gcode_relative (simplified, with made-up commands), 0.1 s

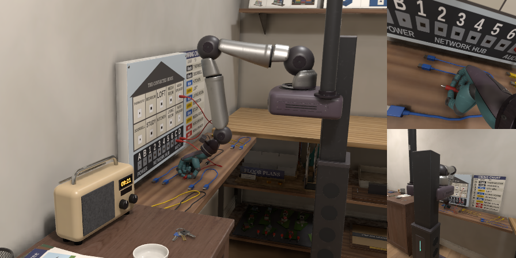R 468 147 -4, 10 38 -92, 97 -23 1, 1, tips 18 34 106, 19 56 108, 7 44 70, -10 40 62, -21 40 55. Base. Camera -117 1757 624, 32 -92 -24, -94 -33 1

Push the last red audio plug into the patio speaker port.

G91 G1 X0.0 Y0.0 Z0.0 A0.0 B0.0 C0.0 S0.0
M100 (middle) 0.0 0.1 -1.6
M100 (ring) 0.1 -0.1 -1.6
M100 (little) 0.1 -0.1 -1.4
